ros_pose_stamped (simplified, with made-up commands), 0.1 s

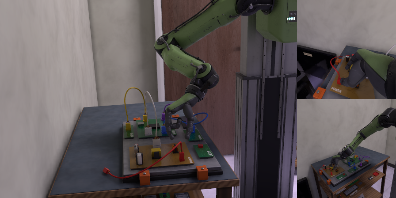R 380 -467 888, 49 -3 -87, 4 -100 5, 18, tips 15 23 124, 15 70 126, 6 43 74, -10 40 66. Base. Camera 1308 -573 1271, -96 2 -27, 3 100 -5
pose: {position: {x: 0.3804, y: -0.4667, z: 0.8882}, orientation: {x: 0.967, y: 0.026, z: 0.252, w: 0.020}}
gripper: {position: 0.0181}
thumb: {thumb_x: 0.0154, thumb_y: 0.0235, thumb_z: 0.1242}
index: {index_x: 0.0151, index_y: 0.0701, index_z: 0.1257}
middle: {middle_x: 0.0064, middle_y: 0.0430, middle_z: 0.0738}
ring: {ring_x: -0.0099, ring_y: 0.0403, ring_z: 0.0660}
base: {forward: 0.0000, left: 0.0000, turn_left: 0.000}

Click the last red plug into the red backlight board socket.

pose: {position: {x: 0.3794, y: -0.4681, z: 0.8880}, orientation: {x: 0.968, y: 0.027, z: 0.248, w: 0.024}}
gripper: {position: 0.0201}
thumb: {thumb_x: 0.0154, thumb_y: 0.0215, thumb_z: 0.1243}
index: {index_x: 0.0151, index_y: 0.0721, index_z: 0.1257}
middle: {middle_x: 0.0064, middle_y: 0.0433, middle_z: 0.0732}
ring: {ring_x: -0.0098, ring_y: 0.0402, ring_z: 0.0653}
base: {forward: -0.0002, left: 0.0000, turn_left: 0.000}
